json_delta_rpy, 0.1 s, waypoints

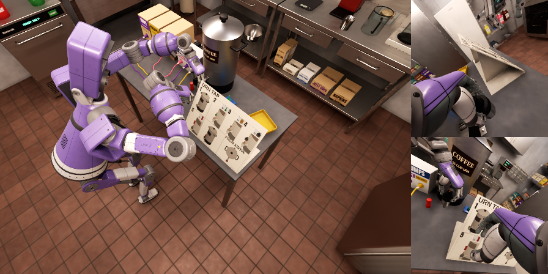R 429 -179 1076, 0 0 -100, 98 -21 0, 38, tips 15 20 124, 24 73 125, 7 73 125, -10 41 66. L 615 -35 995, 0 1 -100, -10 99 1, 35, tips 10 -21 124, 25 -71 125, 7 -71 125, -10 -40 61. Base. Camera 126 -767 1872, 30 40 -87, 80 -60 0

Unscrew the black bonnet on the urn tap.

{"right": {"position": {"x": 0.5, "y": 0.3, "z": 0.2}, "rotation": {"roll": -0.1, "pitch": -0.3, "yaw": 0.2}, "grip": 0.39, "thumb": {"thumb_x": 0.1, "thumb_y": -0.3, "thumb_z": 0.0}, "index": {"index_x": 0.0, "index_y": 0.4, "index_z": 0.0}, "ring": {"ring_x": 0.0, "ring_y": 0.0, "ring_z": -0.8}}, "left": {"position": {"x": 1.3, "y": 0.0, "z": 0.8}, "rotation": {"roll": -0.6, "pitch": -0.1, "yaw": 44.5}, "grip": 0.20, "thumb": {"thumb_x": 12.8, "thumb_y": -35.2, "thumb_z": -12.1}, "index": {"index_x": -3.3, "index_y": 18.2, "index_z": -4.7}, "middle": {"middle_x": -1.4, "middle_y": 16.3, "middle_z": -6.1}, "ring": {"ring_x": 0.0, "ring_y": -1.0, "ring_z": -3.6}}, "base": {"forward": -0.1, "left": 0.0, "turn_left": 0.0}}
